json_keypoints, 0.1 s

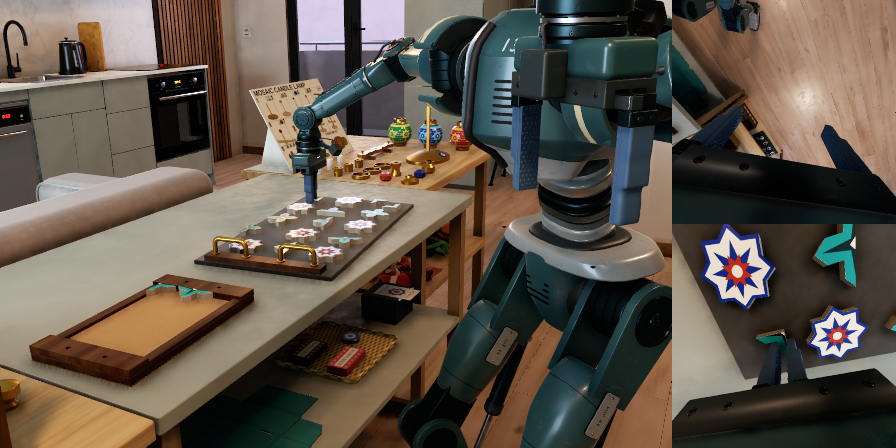R 174 -734 30, 0 0 -100, 69 72 0, 9. L 358 472 339, 0 0 -100, 0 100 0, 110. Base. Camera 727 906 479, -34 -89 -29, -93 36 -3
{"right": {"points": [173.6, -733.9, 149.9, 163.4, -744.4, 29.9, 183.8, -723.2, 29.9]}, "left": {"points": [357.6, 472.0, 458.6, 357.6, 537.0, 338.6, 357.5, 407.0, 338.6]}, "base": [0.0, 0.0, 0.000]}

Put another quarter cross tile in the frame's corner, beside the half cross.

{"right": {"points": [173.7, -733.8, 153.3, 164.4, -743.5, 33.3, 182.9, -724.2, 33.3]}, "left": {"points": [357.6, 471.9, 458.6, 357.6, 536.9, 338.6, 357.5, 406.9, 338.6]}}
